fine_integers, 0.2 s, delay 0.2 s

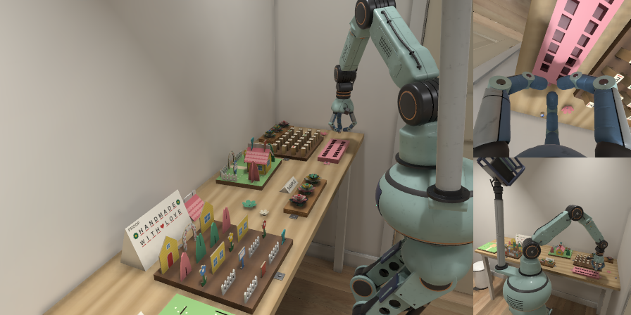R 295 -446 72, 0 0 -100, 99 -11 0, 17, tips 0 -16 133, 15 8 133, -14 8 132. Base. Camera -7 1104 616, 43 -81 -39, -89 -45 -5
29517,-44638,7195,23382,20936,-21,1708,0,-1637,13273,1453,820,13277,-1427,841,13204,0,0,0

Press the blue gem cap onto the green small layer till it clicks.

29477,-44632,7205,23379,20932,-23,1714,0,-1631,13280,1428,867,13239,-1447,863,13221,-291,-4954,-10
